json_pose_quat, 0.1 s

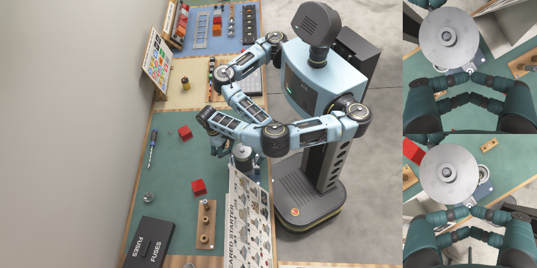R 334 52 957, 15 -27 -95, -88 -48 0, 0, tips 19 -8 109, 19 8 109, -19 5 107, -19 -6 107. L 441 -32 956, -15 26 -95, 87 49 -1, 1, tips 19 8 109, 19 -8 109, -19 -6 108, -19 5 108. Base. Camera 696 677 2124, -14 -59 -80, -89 42 -16
{"right": {"position": [0.334, 0.052, 0.957], "rotation": [0.082, 0.850, -0.503, 0.134], "gripper": 0.000, "thumb": [0.019, -0.008, 0.109], "index": [0.019, 0.008, 0.109], "middle": [-0.019, 0.005, 0.107], "ring": [-0.019, -0.006, 0.107]}, "left": {"position": [0.441, -0.032, 0.956], "rotation": [0.134, -0.501, -0.852, -0.075], "gripper": 0.001, "thumb": [0.019, 0.008, 0.109], "index": [0.019, -0.008, 0.109], "middle": [-0.019, -0.006, 0.108], "ring": [-0.019, 0.005, 0.108]}, "base": [0.000, 0.000, 0.000]}

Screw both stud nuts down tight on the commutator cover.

{"right": {"position": [0.336, 0.052, 0.957], "rotation": [0.087, 0.821, -0.549, 0.132], "thumb": [0.019, -0.004, 0.105], "index": [0.019, 0.000, 0.103], "middle": [-0.019, 0.000, 0.103], "ring": [-0.019, -0.001, 0.104]}, "left": {"position": [0.440, -0.033, 0.956], "rotation": [0.130, -0.551, -0.821, -0.082], "gripper": 0.000, "thumb": [0.019, 0.004, 0.106], "index": [0.019, 0.001, 0.103], "middle": [-0.019, 0.000, 0.104], "ring": [-0.019, 0.000, 0.104]}}
